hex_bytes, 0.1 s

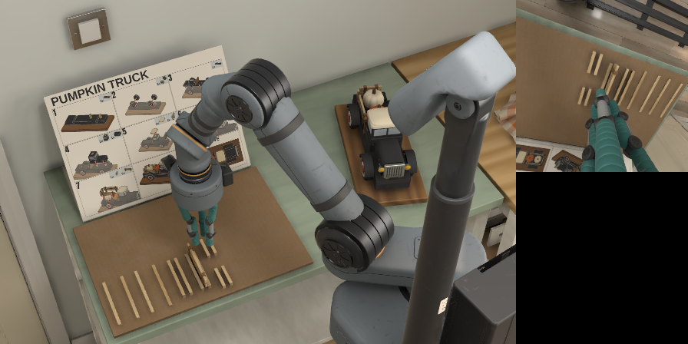R -148 1397 1115, 0 100 0, -9 0 -100, 17. Base. Camera 1519, -2 73 68, 100 2 0

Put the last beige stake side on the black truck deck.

7E382685980B80F817DD9800800800
